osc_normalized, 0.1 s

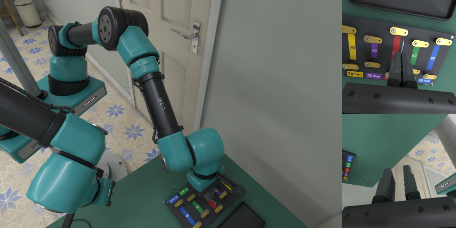R 571 -213 145, -12 30 -95, -93 -37 -1, 19. L 800 -36 51, 23 -11 -97, -40 -91 1, 1. Camera 827 -322 657, -33 62 -71, 87 49 1

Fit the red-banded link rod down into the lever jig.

[-0.003, -0.006, 0.000, 0.006, -0.002, -0.016, 0.60, 0.001, 0.001, -0.003, 0.000, 0.000, 0.000, 1.00]
